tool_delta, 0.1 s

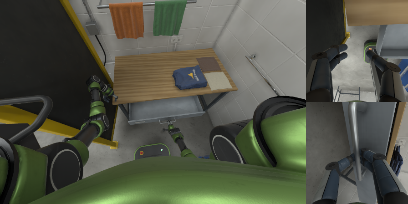R 161 1032 314, -11 54 84, -7 -84 53, 0, tips 0 -3 142, 12 -1 144, -12 0 143. L -373 811 446, -6 99 -13, 100 6 -1, 45, tips 0 32 146, 12 -31 147, -12 -31 146. Base. Head -8 62. Camera 1749, 0 88 47, 100 0 0

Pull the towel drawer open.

R500494490501500500500t500524484i500482489m500485491 L500500500500500500499t500500500i500500500m500500500 B500500500
